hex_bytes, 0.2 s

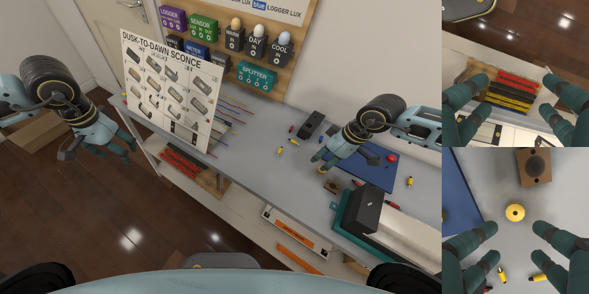R 328 500 300, -7 99 8, -77 0 -64, 35, tips 19 -26 131, 19 25 131, -19 26 131, -19 -25 131. L -278 406 268, 1 100 4, -97 0 25, 55, tips 19 36 131, 19 -35 131, -19 -35 131, -19 35 131. Base. Head 0 55. Camera 1358, 0 82 57, 100 0 0

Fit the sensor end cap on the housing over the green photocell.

8187FD8BC800800800AFC80080080080080080080080080080080080080080080080080080080C800800800800800800800800800800800800800800800800800
